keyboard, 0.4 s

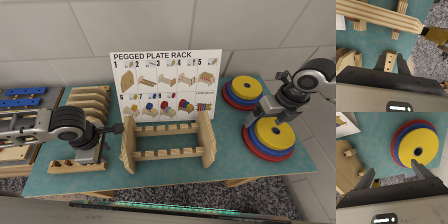R 324 435 250, 0 100 0, 100 0 8, 100. L -210 487 159, 2 100 0, 8 0 -100, 29. Base. Head 4 56. Camera 593, 0 83 56, 100 0 0

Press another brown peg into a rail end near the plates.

L> a83 f7 s10 j3
